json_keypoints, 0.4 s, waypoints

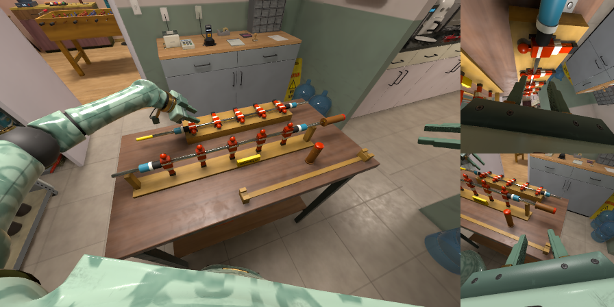R 514 -506 222, 62 60 -51, 78 -56 29, 42. L 648 223 121, 49 -49 -72, 86 42 30, 43. Base. Head 7 50. Camera 131 10 521, 63 8 -77, 12 -99 0
{"right": {"points": [439.3, -577.6, 283.3, 489.8, -488.7, 213.3, 537.9, -523.4, 231.3]}, "left": {"points": [589.2, 280.9, 207.4, 674.9, 235.6, 129.9, 621.1, 209.5, 111.1]}, "base": [0.0, 0.0, 0.000], "head": [0.120, 0.879]}

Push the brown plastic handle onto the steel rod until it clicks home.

{"right": {"points": [439.6, -578.8, 282.6, 490.0, -489.7, 212.7, 538.1, -524.4, 230.7]}, "left": {"points": [589.4, 280.0, 207.7, 675.0, 234.8, 130.2, 621.3, 208.7, 111.4]}, "base": [42.8, -88.7, 0.004], "head": [0.122, 0.879]}
